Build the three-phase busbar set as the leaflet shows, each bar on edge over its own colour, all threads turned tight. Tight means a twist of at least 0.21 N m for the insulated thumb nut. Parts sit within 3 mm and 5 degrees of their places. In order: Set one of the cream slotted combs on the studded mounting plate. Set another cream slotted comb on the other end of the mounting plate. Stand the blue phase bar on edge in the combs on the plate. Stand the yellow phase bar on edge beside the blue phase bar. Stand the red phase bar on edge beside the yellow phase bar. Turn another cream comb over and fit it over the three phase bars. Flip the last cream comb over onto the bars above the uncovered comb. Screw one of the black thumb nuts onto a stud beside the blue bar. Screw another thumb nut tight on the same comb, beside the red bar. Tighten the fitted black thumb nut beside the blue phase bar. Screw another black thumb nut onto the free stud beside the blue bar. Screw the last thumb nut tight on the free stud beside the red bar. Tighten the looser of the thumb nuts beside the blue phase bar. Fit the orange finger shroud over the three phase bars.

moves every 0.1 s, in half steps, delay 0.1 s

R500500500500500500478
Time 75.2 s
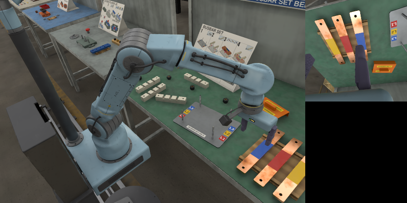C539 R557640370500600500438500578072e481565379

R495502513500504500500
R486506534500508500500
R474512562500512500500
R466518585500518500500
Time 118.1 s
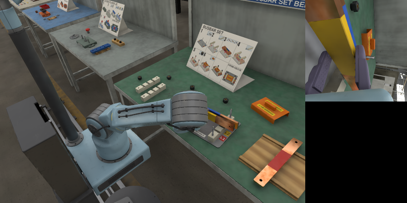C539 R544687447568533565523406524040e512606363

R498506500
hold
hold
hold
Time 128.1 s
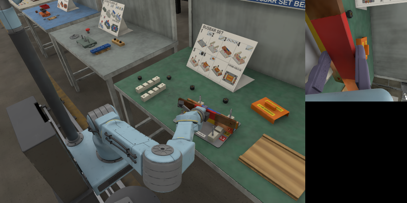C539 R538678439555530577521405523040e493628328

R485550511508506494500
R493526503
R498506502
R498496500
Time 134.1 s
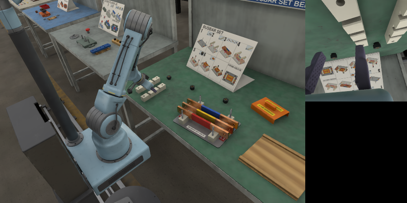C539 R469691514543582537437498577052e473578464

R494514515499496496500
hold
hold
hold
R503514505
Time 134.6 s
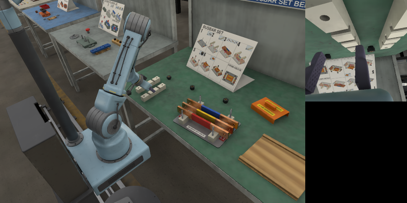C539 R468693516544582537435500576052e473580467

R508530510
R517542516
R521542517
R520534513
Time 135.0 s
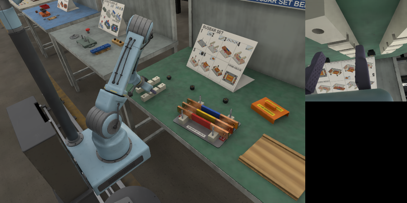C539 R471699518544582537435500576052e476587472

R515522507e521526507
R507512504
R502504500
hold
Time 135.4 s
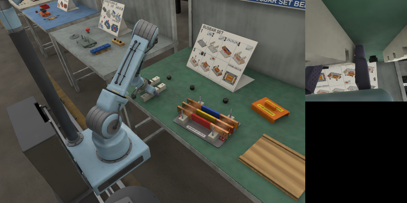C539 R473704520544582537435500576052e479591473

R500500498500500500460
R500500498500500500460
R500500498500500500460
R500498500500500500460
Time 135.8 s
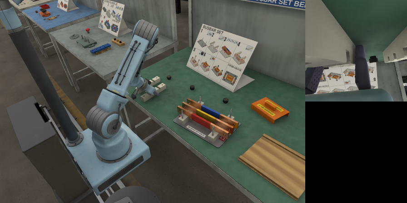C539 R473703520544582537435500576038e479591473

R502500500500500500469
hold
R500500500
hold
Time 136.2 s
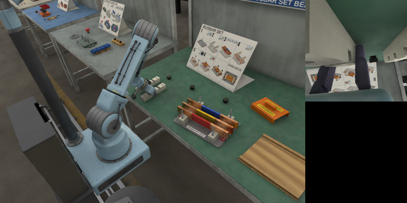C539 R473703520544582537435500576030e479591473

hold
R498478502500498500500
R495454505502496502500
R485436513503486505500
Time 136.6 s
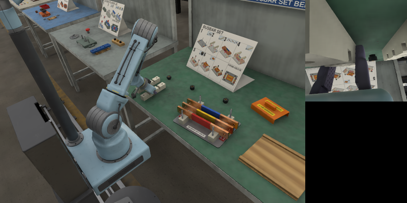C539 R473699520543582538434499575030e477586470

R474432523505472507500e495450452
R458446530504460511500e508466457
R449466527501450513500
R442476520497442514500
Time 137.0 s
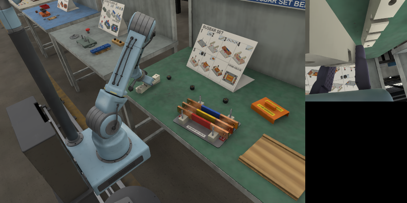C539 R464688525524584549416492554030e478579461

R441478509493440513500
R452480495492448508500
R464486486488456506500
R471488481487464503500
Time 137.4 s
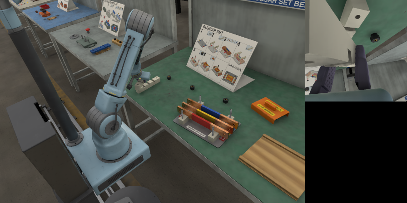C539 R455684525501587548403489522030e476575458

R475492484489472502500
R487496487492480500500
R496494489496486499500
R495488493498488500500
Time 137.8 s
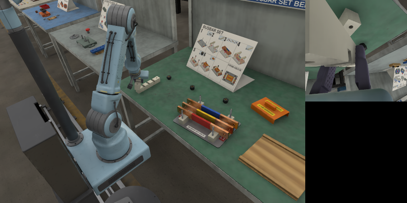C539 R450683522491591541401488503030e456566459

R498492489496490499500
R496494491494490499500
R496496489494490499500
R496496489494490499500
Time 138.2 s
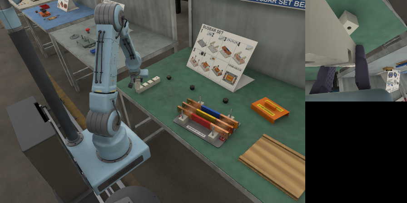C539 R450681520488592538401488497030e449565460

R496494489494488499500
R496494489494488499500
R498494483492484498500
R499490467484472496500
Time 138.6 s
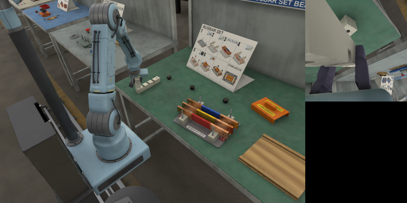C539 R449680517485594531401489487030e443564460

R502486453479462493500
R513486443472456487500
R525488434467452482500
R540494433466452480500
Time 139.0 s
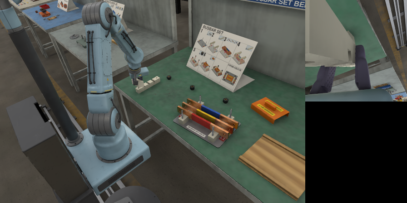C539 R452678505488599507409492458030e437562458

R554500434465454476500e470508514
R567502439463454471500
R574502443464456467500
R585502452465460463500
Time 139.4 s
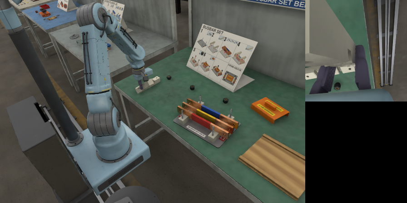C539 R464678494507598484424494435030e432563460

R591502459466462459500
R595500470469464456500
R599500479470464452500e438560566
R597500489473466449500e423580579
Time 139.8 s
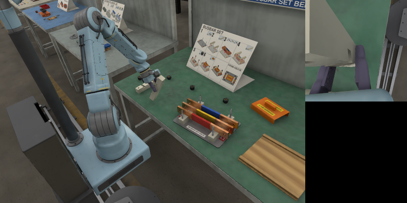C539 R487678486547582467446498416030e422573472

R592498500477468450500
R571504504483474459500
R546518504488482471500
R520518502
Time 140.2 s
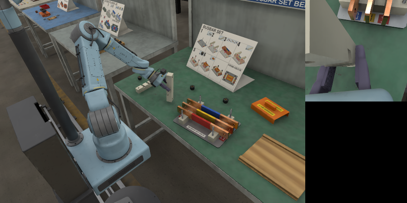C539 R502679486574559469461500408030e407592487

R508510502499496496500
hold
hold
R500508500500502498500
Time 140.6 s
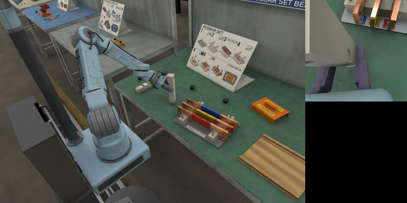C539 R503680487576558470463500407030e406595489

R500516500
R500518502
R500514500
hold
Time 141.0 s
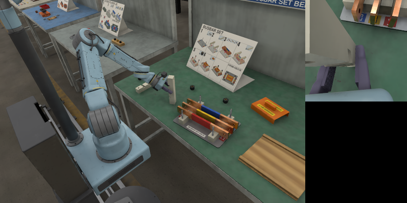C539 R503684487576557470462501407030e406599491

R500504500498500500500
hold
hold
R500504500500500500525
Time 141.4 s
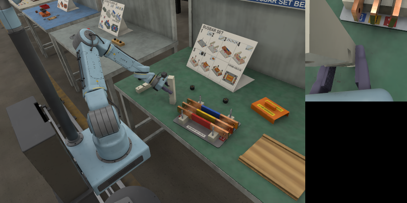C539 R503684487576557469462501407030e406599491

hold
R500502498
hold
hold
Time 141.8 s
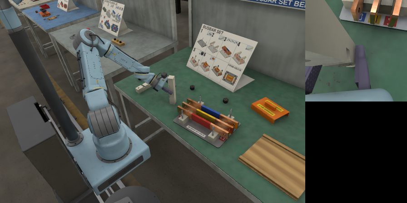C539 R503684487576557469462501407055e406599491

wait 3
R496500491
R492496482
R493478486
R497458495500500502500
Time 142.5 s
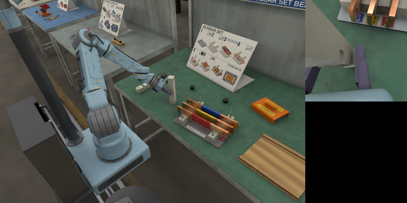C539 R502683484576557469462501407055e404597489

R500452500504500511500
R500458500509500523500
R502476498515500534500
R502490498517500541500
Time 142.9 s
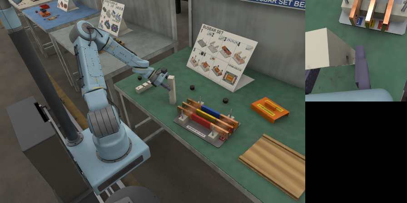C539 R502675484571564471462500407055e411584482

R502494500519500543500
R500496500517502541500
R500500500516500538500
R500502502516500537500
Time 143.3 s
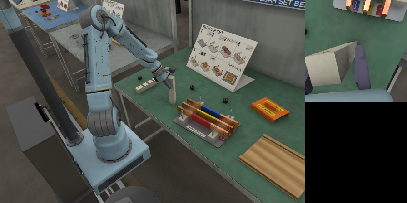C539 R502673484545587481462500408055e439565462

R500502500518500537500e574480443
R498502500518502539500
R498502502516500538500
R498504502516500538500
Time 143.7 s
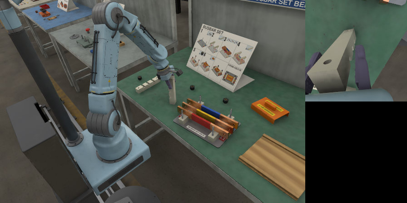C539 R502673484523597491462500407055e451562454

R498504502518500539500
R498504500517502541500
R498504500518502547500
R498504502523500554500
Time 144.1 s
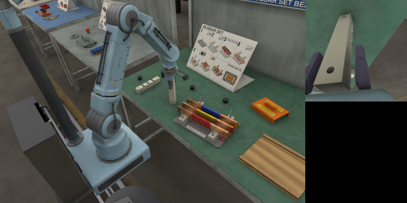C539 R501674484490599504462500407055e470563443

R500504502526500559500
R498510500530502568500
R500518500531502571500
R502526500527500562500e616584461
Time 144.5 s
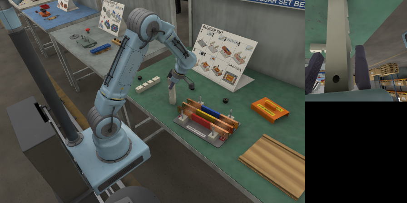C539 R501675485447582522462500407055e493574435

R500530500517500543500e593576462
R498520500509502525500
hold
R498502500
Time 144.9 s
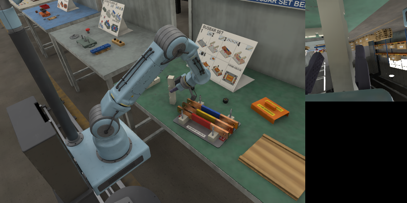C539 R501679485428562530462500407055e505584430

hold
hold
R500500500
R503500507500498500500
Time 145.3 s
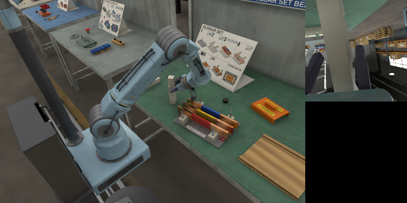C539 R501679485427562530462500408055e505585430

R507500514500498500460e509510498
R506500512500498500460e512512492
R503500505500500500460e509508490
R500500502500500500460
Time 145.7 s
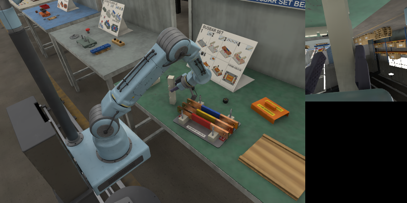C539 R502679486427562529463500407040e507587429

R500500500500500500467
hold
hold
hold
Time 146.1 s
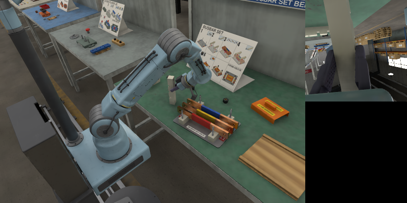C539 R502679487427562529463500407030e507587429

R502476498498502500500e493486484
R504450499497508495500e480466471
R511428496493522484500
R518420492487536475500
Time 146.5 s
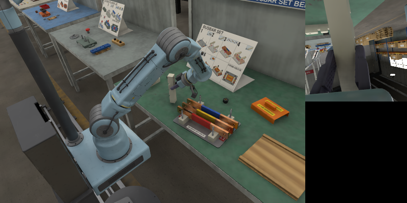C539 R503673486430565531459499409029e502579424

R525430489480546471500
R528450486476550470500
R528472486472550471500
R526484483469550473500
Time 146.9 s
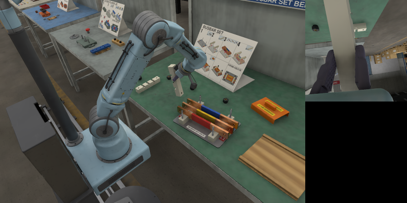C539 R508661484455581539433499425029e486566422

R527494481466552476500
R527500480466552480500
R527504480463550481500
R525506479460550485500
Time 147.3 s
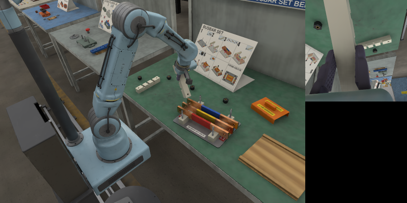C539 R514659480488596527408499461029e470558429

R523506479459552491500
R521506478458550495500
R521506478457550498500
R519506478456550502500
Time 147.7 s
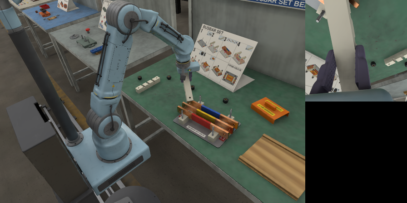C539 R519660476499600503400500494029e466559436

R517508477457550507500
R517510477459552511500
R515520479460550513500
R513532480463548518500
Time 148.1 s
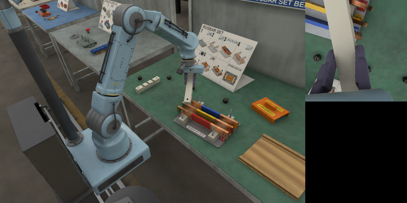C539 R523661470489595471407500537029e472569452

R512544482464550523500
R512548482468548522500
R509550488478536517500
R506542493487522513500
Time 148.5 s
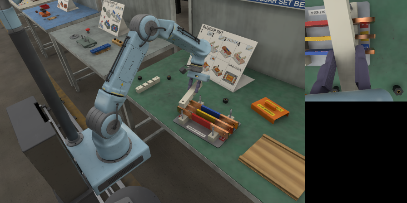C539 R526671467462582458426501567029e485584461

R501526496
R500508498498502502500
hold
R500498500
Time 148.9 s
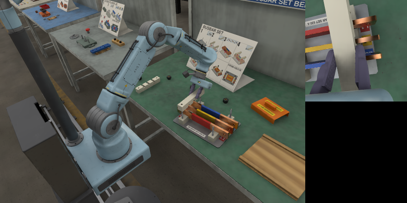C539 R526676466456579457431501572029e488587462

R500502502
R500508500
R502518500500502502500
R502524500
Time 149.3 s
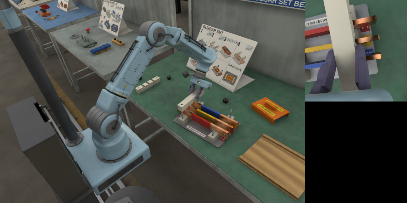C539 R526677466456579457431501572029e489589463

R500526500
R500534500
R500540500
R500532500
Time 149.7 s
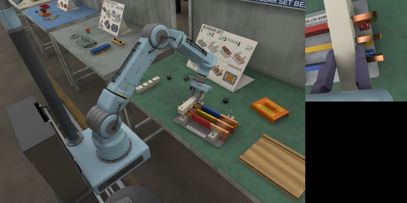C539 R526684466455579457431500573029e491593464

R500520500e501514513
R500512500
hold
hold
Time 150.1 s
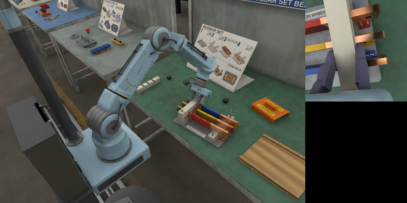C539 R526688466455579457431500573029e492595466

R500502500500500500514
hold
hold
hold
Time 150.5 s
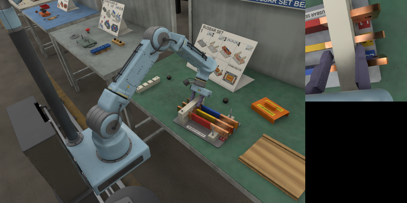C539 R526688466455579457431500573044e492595466

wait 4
R498500502
R495496505
R497478505
R497456503500500498506
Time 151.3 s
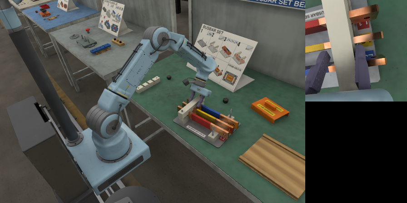C539 R525687467455579457431500573044e491595466

R489448512503500495500
R473452527509500490500
R454474549517502481500
R438494566524502475500
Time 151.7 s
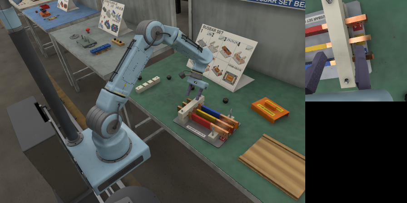C539 R520677473462585464432501573050e482583464

R429506576525502473500
R429510578525504471500
R429514578527504469500
R429514578527502469500
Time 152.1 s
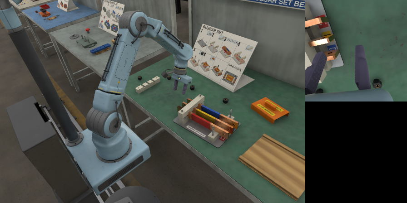C539 R504679489481596482433500575050e466574464

R429516578526502469500
R429516578526502469500
R429516578526502469500
R429514578526502469500e415498524
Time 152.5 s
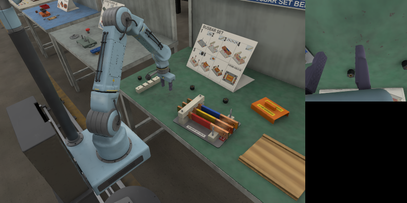C539 R490683503500600499435501576050e455570465

R431514577526504469500e409506531
R431516577526504469500e404516536
R429518576525502471500e393526539
R432520575523502470500e382538539
